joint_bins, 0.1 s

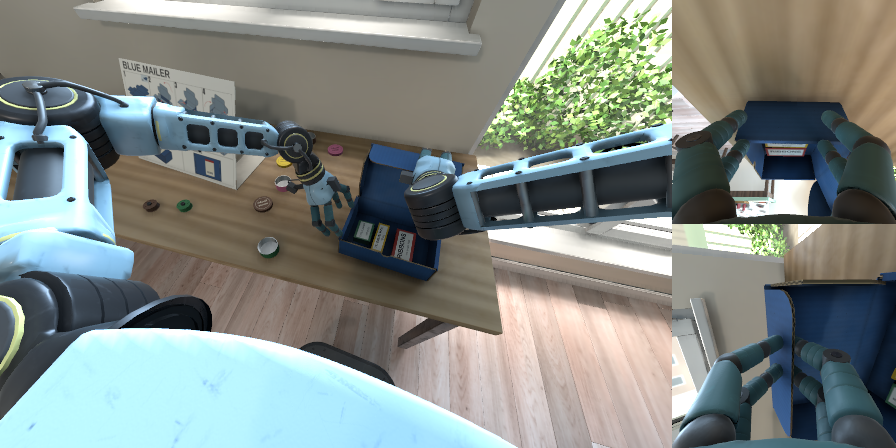R joints 130 11 -129 121 -135 69 126, 532 -32 207, 89 1 -46, -46 0 -89, 0, tips 19 -7 129, 19 6 131, -19 7 131, -19 -8 131. L joints 106 55 -120 111 -68 52 44, 439 136 75, 0 -44 -90, 100 1 -1, 77, tips 19 47 131, 19 -47 131, -19 -48 131, -19 47 131. Torso joints 586. Base. Head 20 55. Camera 116 26 535, 54 20 -82, 34 -94 0

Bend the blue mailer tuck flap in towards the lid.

128 128 128 128 128 128 128 0 128 128 128 128 128 128 128 127 127 128 128 128 128 128 128 128 128 128 128 177 128 128 128 128 128 128 128 128 128 128 128 128 128 128 128 128 128 128
